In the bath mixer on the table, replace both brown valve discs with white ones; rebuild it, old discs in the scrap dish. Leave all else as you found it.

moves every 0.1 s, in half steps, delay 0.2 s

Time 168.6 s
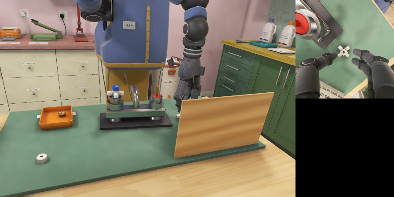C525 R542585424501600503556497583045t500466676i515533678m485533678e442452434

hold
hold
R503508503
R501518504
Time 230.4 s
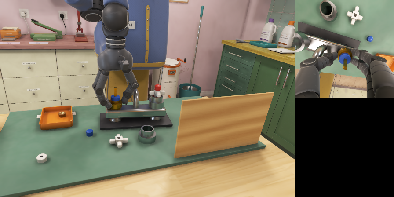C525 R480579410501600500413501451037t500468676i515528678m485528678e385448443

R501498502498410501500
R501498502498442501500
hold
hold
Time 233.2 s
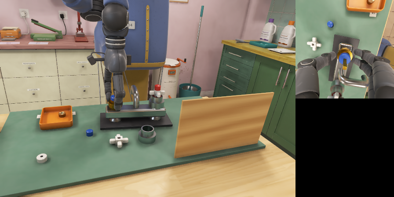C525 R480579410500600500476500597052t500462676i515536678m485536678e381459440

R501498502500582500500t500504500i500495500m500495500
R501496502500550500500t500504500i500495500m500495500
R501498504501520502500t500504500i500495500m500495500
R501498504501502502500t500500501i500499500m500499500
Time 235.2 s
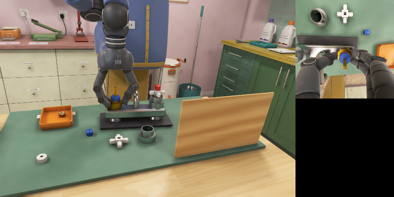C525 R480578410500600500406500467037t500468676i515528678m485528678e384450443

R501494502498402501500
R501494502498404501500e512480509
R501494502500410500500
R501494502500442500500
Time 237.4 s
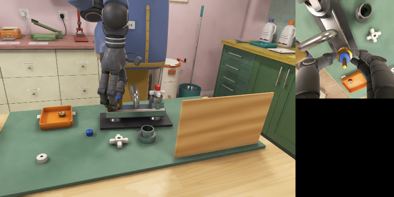C525 R479578410500600500469500405042t500465677i515530678m485530678e388443445

R503498501500580500500t500498500i500505500m500505500e490522491
R503498501498594501500
R501498504498596501500
R501498504500598500500e488528490
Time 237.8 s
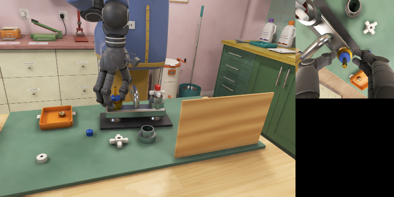C525 R479578410500600500433500426051t500462677i515536678m485536678e386447444

R501498502500598500500
R503500501500598500500e493522492
R503500503498598501500
R501498504498598501500
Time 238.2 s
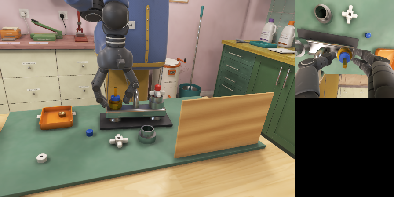C525 R479578410500600500401500488052t500462677i515537678m485536678e384451442

R501498504500596500500e488524491
R501498502500598500500
R503498501500598500500e494518494
R503498503500598500500
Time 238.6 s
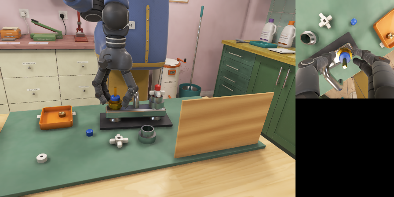C525 R479578410500600500413500550052t500462677i515537678m485536678e382455441

R501498504500598500500
R501498502500596500500t500501500i500499500m500498500e493524492
R501498502500596500500t500506500i500494500m500494500
R501498504501598502500e495520493
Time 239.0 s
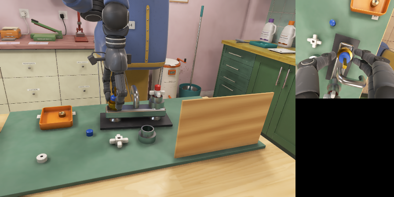C525 R480578410500600500468500595052t500462677i515537678m485536678e381459440

R501500504501582502500t500506500i500494500m500494500
R501498502498550501500t500500499i500494500m500494500e503498501
R501498504498520501500i500494500m500494500
R501496504500502500500t500505499i500497499m500497499
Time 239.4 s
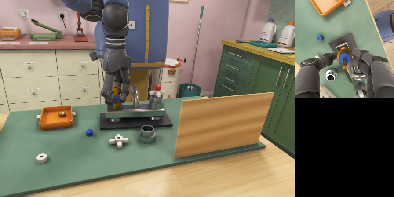C525 R480579410500600500538500592041t500467677i515531678m485530679e380461439

R501498502500478500500t500514497i500493497m500493497e503494501
R500498500500442500500t500522494i500489496m500488496
R501496504500414500500t500521493i500485495m500485495
R501496504500404500500m500484495e504486505
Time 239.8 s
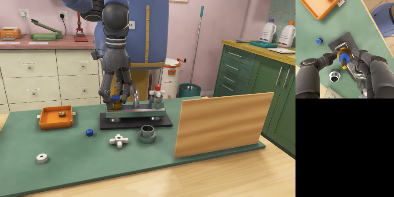C525 R480579410500600500537500593039t500468677i515529678m485529678e380460439

R501494504500402500500
R501494504500402500500e506482506
R499494504500402500500
R499494504500402500500
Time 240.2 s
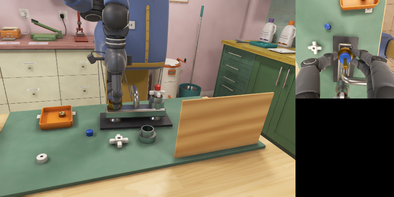C525 R480579410500600500472500596037t500469676i515529678m485529678e382456441

R499494503501402502500e508482505
R499494503501402502500
R501494502500402500500e511478507
R499492503500404500500
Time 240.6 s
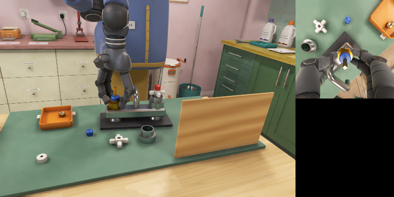C525 R480579410500600500411500545037t500469676i515529678m485528678e384451442

R499492503500402500500
R501492502501402502500e513482506
R501492502501402502500e515476507
R501492502498402501500e512478509
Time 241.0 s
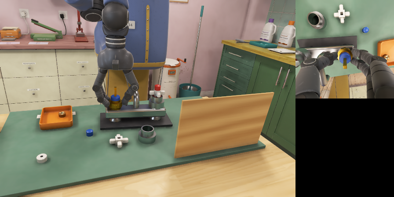C525 R480578410501600500401501484037t500469676i515529678m485528678e385448443

R501492502498404501500e512478509
R500492500500404500500e514478508
R500492500500410500500e514480508
R501492502498442501500
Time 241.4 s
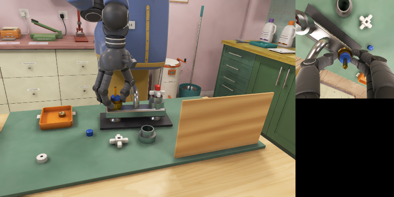C525 R480578411500600500443500418037t500469676i515529678m485528678e388442446

R501492502498478501500
hold
hold
R501496504500500500500
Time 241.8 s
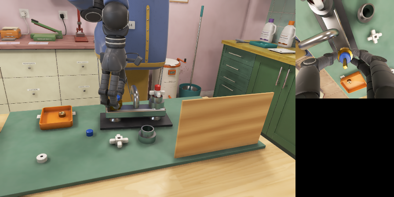C525 R480578410500600500475500403037t500469676i515529678m485528678e389440447

hold
R501496502
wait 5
Rt500519494i500486496m500486495
R501494502498502501500t500509497i500493498m500493498e494512496
R503492501498506501500t500499500i500501500m500500501e488518491
R503492501498508501500t500498500i500502500m500501500e488524490
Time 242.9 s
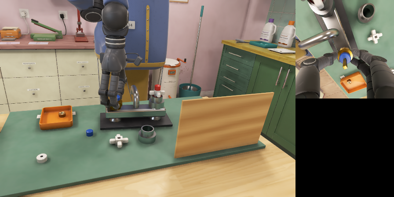C525 R480578410500600501474501403038t500468676i515529678m485529678e389441446

R503492501498508501500t500498500i500503500m500503500e488524490
R501494502500510500500t500497500i500504500m500504499
R501496502500518500500t500496500i500505500m500506500
R501498504500548500500t500497500i500504500m500505500
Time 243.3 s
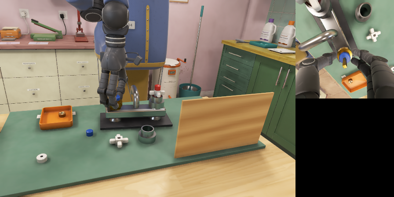C525 R480578410500600500469500405043t500465677i515531678m485531678e387444445

R501498504500580500500i500503500
R501500502500594500500e492524490
R503500501501596502500
R503498503500598500500
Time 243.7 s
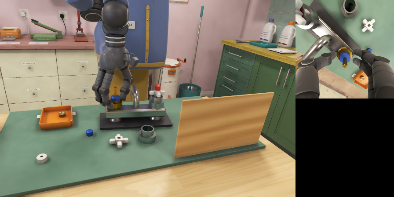C525 R479578410500600500433500426051t500462677i515536678m485536678e385447444

R503498503498598501500e488526491
R501498502498598501500
R501498502500598500500e493520492
R501498504500596500500
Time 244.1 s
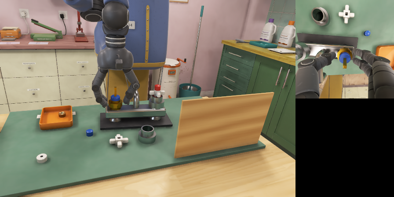C525 R480578410500600500401500488052t500462677i515536678m485536678e383452442

R501498504500594500500
R501498504500592500500e497512497
R501498502500592500500e502502499
R503498501500594500500
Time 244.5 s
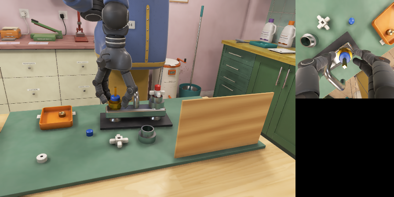C525 R480578410500600500417500556052t500462677i515536678m485536678e381456441

R503498503500596500500e495520493
R501500502501598502500
R501498502498598501500t500505500i500495500m500495500
R503498501498598501500e494520494
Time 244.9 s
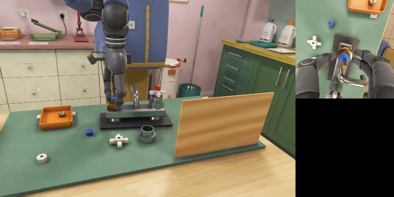C525 R479578410500600500481500598052t500462677i515536678m485536678e381458440

R501498504500588500500t500505500i500495500m500495500
R503496503500556500500t500505500i500495500m500495500
R501498504500526500500t500501500i500495500m500495500
R499498504500506500500t500499500i500500501m500495500
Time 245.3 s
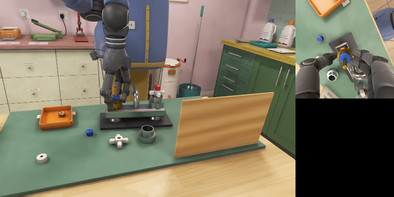C525 R480578410500600500540500592041t500467677i515531678m485531678e380461439

R499496504500484500500t500506498i500497499m500497499
R501496502500446500500t500515496i500491497m500492497e505490502
R501496502501416502500t500522493i500486495m500487495
R501496504500402500500i500486496m500486496
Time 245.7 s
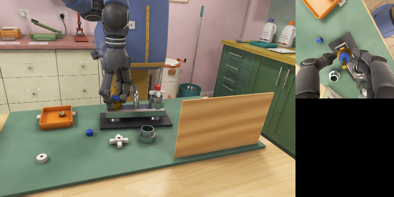C525 R480578410500600500527500596039t500468676i515529678m485529678e380461439

R499494504500398500500i500485496m500485496e500486506
R499494504500398500500t500520494
R499494503500398500500i500486496e509478507
R499494503500398500500
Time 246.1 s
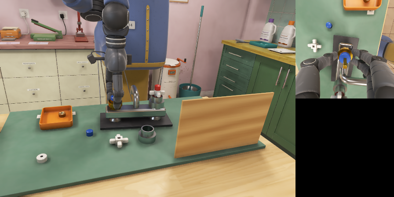C525 R480578410500600500465500594037t500468676i515528678m485528678e381458440

R499494503500398500500
R501492502500398500500e508482505
R501492502500398500500e511478507
R501492502500398500500e511480507
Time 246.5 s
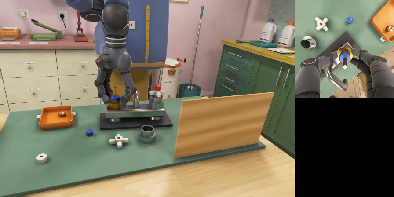C525 R480578410500600500407500538037t500468676i515528678m485528678e383453442

R500492500500412500500e508484505
R501494502498448501500
R501498502
hold
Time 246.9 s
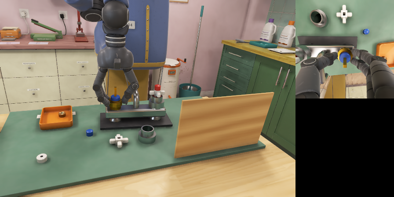C525 R480577410500600500402500482037t500469676i515528678m485528678e384449443

hold
R501484502
R501468502
R501448502
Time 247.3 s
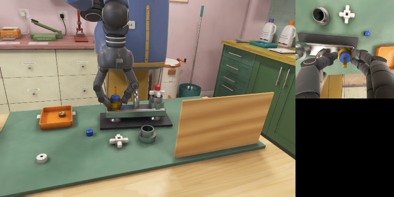C525 R480577410500600500402500479037t500469676i515528678m485528678e385448443

R501434502
R498428494500504500500
R496434484501506502500e498472518
R488456468501510502500e502484510
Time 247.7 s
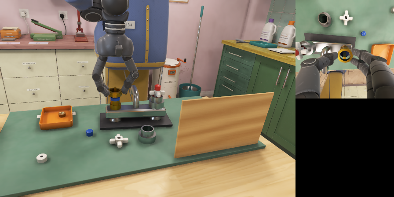C525 R479566410500600500402500479037t500469676i515529678m485528678e383444446

R480484452501514502500e500502500
R474516435500518500500e497524486
R468538424500520500500e500536477
R468554424500522500500e502546471
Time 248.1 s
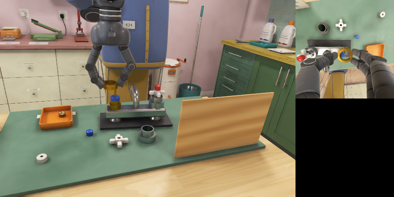C525 R476560402500600500401500488037t500469676i515529678m485528678e382440449

R470564428498522501500e504550471
R472572434498522501500e506554470
R475572437496522501500e498572465
R478576444496522501500e493586462
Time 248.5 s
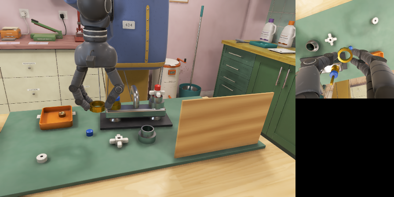C525 R469572385500600501400500503037t500469676i515529678m485528678e383449444

R479576454498518501500
R487564471497510499500
R495546487497504499500
R500530500
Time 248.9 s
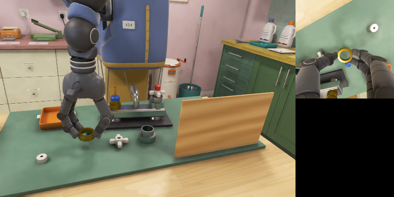C525 R464589373500600501402500518037t500469676i515529678m485528678e383463437

R501518504
R503508503498500501500
hold
hold
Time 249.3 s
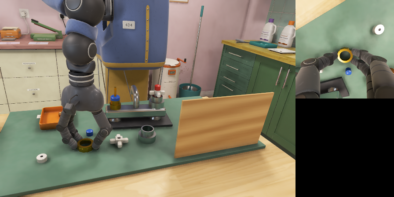C525 R464595372500600500402500519037t500469676i515529678m485528678e383468435

hold
Rt500510497i500493498m500492498
R501498504t500501500i500499500m500499500
R501496504t500499500i500501500m500501500
Rt500498500i500503500m500503500
Rt500497500i500504500m500504500
R501494504t500495500i500506500m500507500
R501484502
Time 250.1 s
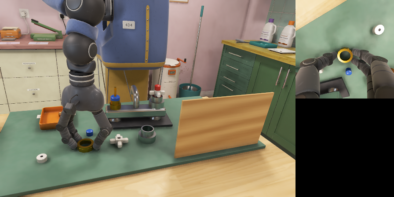C525 R464595372500600500402500519042t500466677i515531678m485531678e383468435

R501470502t500505500i500495500m500495500
R504454505t500505500i500495500m500494500
R507444512500502500500t500505500i500495500m500494500
R513432529501510502500
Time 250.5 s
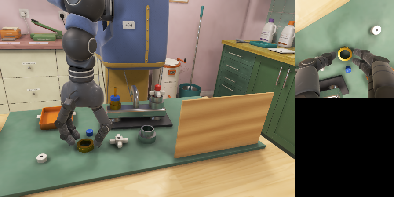C525 R464591372500600500402500518045t500466677i515533678m485533678e383467436

R522428547501516502500t500505499i500496499m500496499e499464515
R528428566501522502500t500501500i500499500m500498500
R533430573501524502500t500504499i500497499m500496499
R535436579501526504500t500499500i500500501m500501500
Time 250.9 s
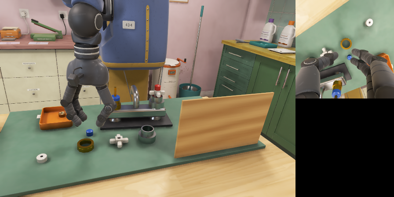C525 R468576382500600500404500529035t500470676i515528678m485528678e381458440

R538442582503526503500e514454516
R538452586503524503500e521442522
R537464584503522501500e516460515
R530490570503518501500
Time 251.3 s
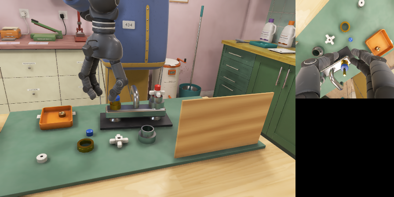C525 R474565396498600500410498544036t500470676i515529678m485528678e382451443

R522510549503514501500
R513526529
R507524514502504499500
R503514508
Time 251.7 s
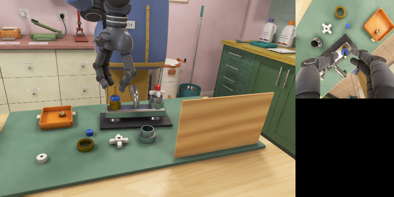C525 R479564409497600501416497555036t500470676i515529679m485528678e384446445

hold
hold
hold
hold
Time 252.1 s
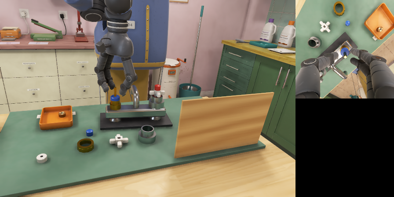C525 R480567410497600502417497556036t500470676i515529679m485528678e384448444

R503506501
R503514501
R503526501
R501530502
R501526502
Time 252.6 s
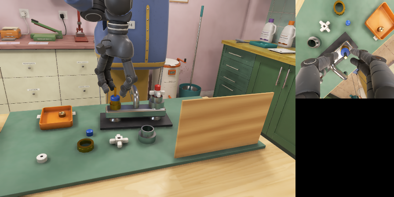C525 R480569410497600502417497556036t500470676i515529679m485528678e385449443

R501516504
R501508504e501506497
Re502502499
hold
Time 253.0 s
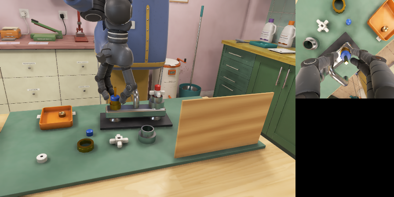C525 R480575410497600502417497556036t500470676i515529679m485528678e385453441

Rt500503500i500495499m500496500
Rt500504500i500494499
Rm500496500
Rt500504500i500495500m500496500
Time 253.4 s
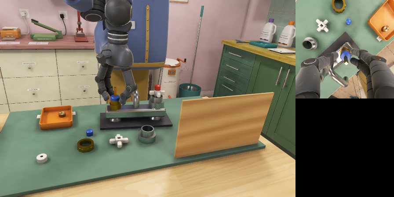C525 R480575410497600502417497556033t500471676i515526678m485526678e385452441

Rt500504500i500496500m500496500
Ri500496500m500496500
Rt500499500i500501500m500499500
Rt500504499i500496499m500497499
Rt500509497i500492498m500493498
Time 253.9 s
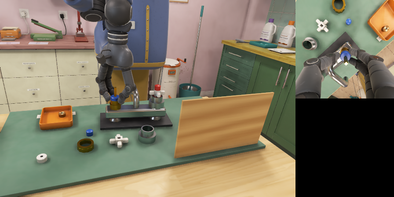C525 R480575410497600502417497556024t500475676i515522678m485522678e385452441

Rt500511496i500491497m500492497
R503494501t500508498i500493498m500494498
R503482501t500508498i500493498m500493498
R501468504
R499458509t500509497
R495460517
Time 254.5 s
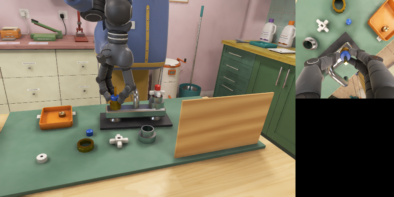C525 R480574410497600502417497556022t500477676i515520678m485521678e385452441

R486478537
R477504559t500510496i500492497e468502512
R471534577t500512496i500491497m500492497e465514509
R471554583t500513496i500490497m500490497
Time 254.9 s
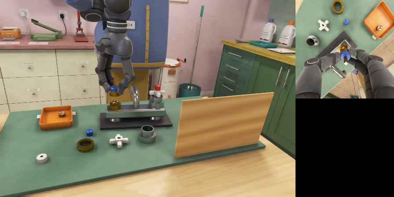C525 R479567413497600502417497556021t500477676i515520678m485521678e382449444

R472572576
R478578561
R485572540i500489496e490544484
R495558521e501534485
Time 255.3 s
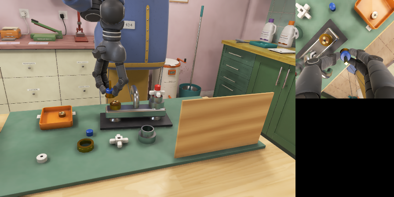C525 R472578429497600501417497556021t500477676i515521678m485521678e375454445

R501538508
R501522504
R501506502
hold
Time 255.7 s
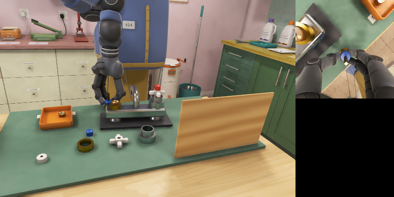C525 R470592434497600502417497556021t500477676i515520678m485521678e375461441

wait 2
Rt500509497i500492498m500493498
Rt500503499i500497499m500497499
Rt500499500i500501500m500501500
Rt500498500i500502500m500502500
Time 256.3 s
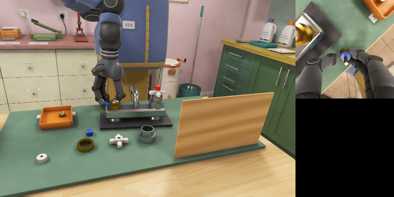C525 R470593434497600502417497556022t500477676i515521678m485521678e375462441

Rt500497500i500503500m500503500
Rt500496500i500504500m500504500
Rt500495500i500507500m500506500
Ri500505500
hold
Rm500501500
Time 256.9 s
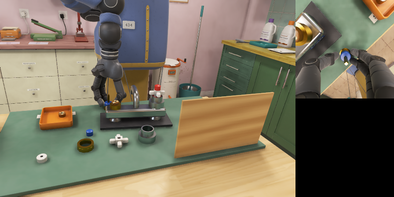C525 R470593434497600502417497556034t500471677i515527678m485527678e375462441

R501496502
R501484502
R501466502
R501438504
R501414504e479456529
